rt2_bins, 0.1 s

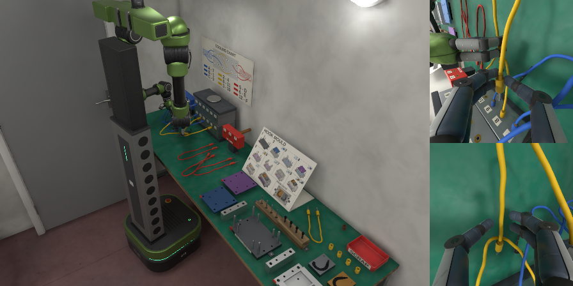R 252 69 885, -9 38 -92, 17 92 37, 26, tips 0 -22 145, 12 21 146, -12 21 147. L 307 144 943, -1 -72 -70, 9 69 -72, 7, tips 0 12 144, 12 -11 147, -12 -14 147. Base. Camera -859 -1530 2150, 55 61 -57, 74 -68 -1

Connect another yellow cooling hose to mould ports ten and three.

0 128 128 128 128 128 128 220 128 129 128 128 127 128 128 127 128 128 128 128 128 128 128 255 128 128 128 128 128 128 128 128 128 128 128 128
